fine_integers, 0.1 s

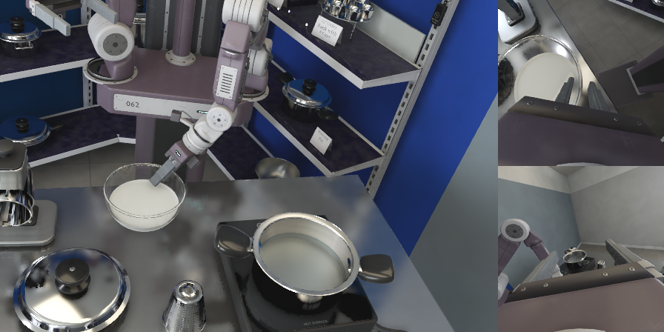R 311 -197 470, 67 74 -7, 74 -67 3, 110. L 312 -24 57, -2 -51 -86, -83 48 -27, 34. Camera 1380 -2 983, -77 15 -62, 5 98 17
31115,-19722,47024,-17945,-8189,-16936,11000,31192,-2378,5744,13110,-24670,6695,3372

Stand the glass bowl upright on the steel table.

31114,-19716,47029,-17953,-8197,-16937,11000,31266,-2418,5663,13392,-24855,6416,3372
